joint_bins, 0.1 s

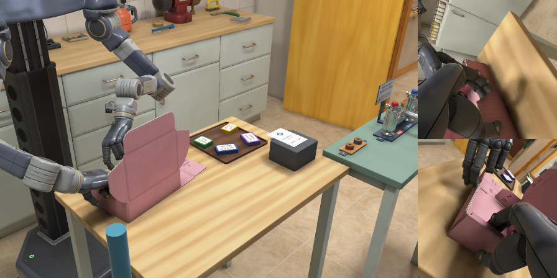R joints 46 52 -60 60 94 -87 -88, 517 -202 39, 5 24 -97, 0 97 24, 16, tips 15 32 124, 24 62 126, 6 63 125, -10 40 65, -21 39 60. L joints 25 42 -78 101 41 -63 -35, 440 -60 56, 42 1 -91, 0 100 1, 46, tips 15 -16 124, 24 -77 126, 7 -76 125, -10 -40 66, -21 -39 59. Torso joints 558. Base. Camera 1305 -756 741, -53 70 -48, 79 61 1

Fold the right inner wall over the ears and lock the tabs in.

128 129 128 129 128 127 129 2 128 128 128 128 129 128 128 128 128 128 128 128 128 128 128 128 128 128 127 128 128 128 123 128 128 128 128 128 128 128 128 128 128 128 128 128 128 128 128 128 128 128
